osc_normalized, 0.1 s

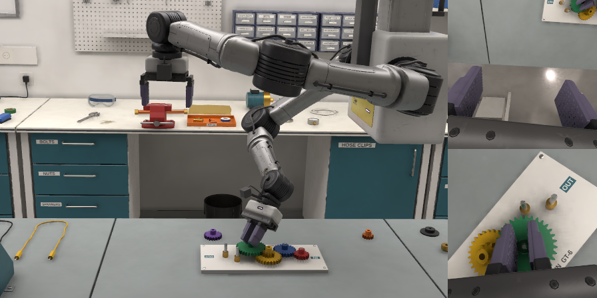R 392 85 62, 47 52 -72, 74 -67 0, 17. L 615 167 466, 0 0 -100, -99 12 0, 94. Camera 552 1506 746, -5 -96 -29, -100 5 2

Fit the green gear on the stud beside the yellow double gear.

[0.000, 0.000, 0.000, 0.000, 0.000, 0.000, 0.34, 0.000, 0.000, 0.000, 0.000, 0.000, 0.000, -1.00]
